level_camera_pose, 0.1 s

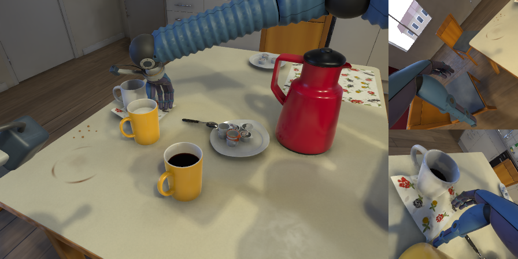R -131 456 728, -3 99 -16, 19 16 97, 100, tips 15 -14 143, 22 101 142, 6 102 142, -11 104 138. L -220 245 85, 0 100 0, 90 0 -44, 116, tips 15 27 139, 23 -111 142, 6 -111 142, -10 -112 137. Camera 480, -1 59 81, 100 2 0
R467614432497599484519516597100t500500500i500500500m500500500r500500500 L445561271500600500590500456116t500500500i500500500m500500500r500500500

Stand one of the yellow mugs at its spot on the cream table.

R467615431497598483519517597116t500481492i501520497m500519499r500507500
